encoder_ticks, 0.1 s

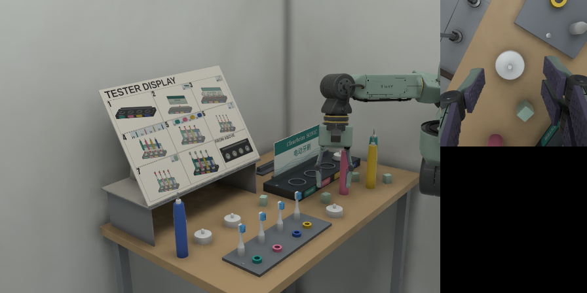R joints 78 105 -66 135 -53 89 -58, 503 11 949, -9 17 -98, 87 50 1, 60. Torso joints 613. Base. Camera -83 1053 1442, 66 -69 -31, -73 -68 -4
2937,3245,1298,3583,1447,3062,1387,60,613,0,0,2048

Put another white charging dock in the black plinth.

2948,3219,1256,3615,1409,3042,1385,60,613,0,0,2048
